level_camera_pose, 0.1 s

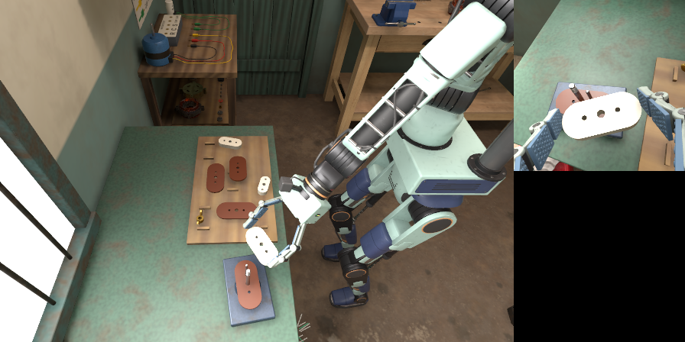R 35 673 351, -60 73 -33, -52 -4 85, 102. Base. Camera 814, 3 76 65, 100 -3 0
R509668338440573467448496585102 B500500500

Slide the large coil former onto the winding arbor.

R511666333435573478463495593091
